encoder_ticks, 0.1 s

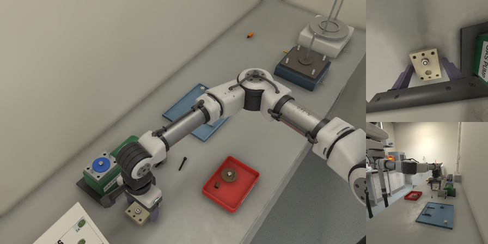R joints 24 85 -94 100 85 -88 -10, 699 224 16, -1 -1 -100, 100 -7 -1, 75. Torso joints 612. Base. Camera 379 533 866, 36 -55 -75, -82 -57 3
2324,3018,982,3188,3014,1048,1939,75,612,0,0,2048

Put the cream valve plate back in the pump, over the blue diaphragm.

2323,3018,982,3188,3014,1047,1936,35,612,0,0,2048
